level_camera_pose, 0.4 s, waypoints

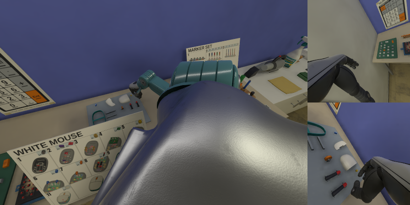R -114 590 530, 1 100 -1, -72 1 69, 6, tips 18 31 106, 18 62 108, 6 43 74. L -502 215 -375, 0 100 0, 93 0 -36, 96, tips 15 12 123, 21 -106 124, 4 -106 125. Base. Head -69 51. Camera 1455, 0 78 63, 100 0 0
R472648382501600499428501569006t500500500i500500500m500500500 L375554156500600500593500464096t500500500i500500500m500500500 B500500500 E500500

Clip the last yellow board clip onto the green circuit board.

R460649393500600500428500570006i501500500
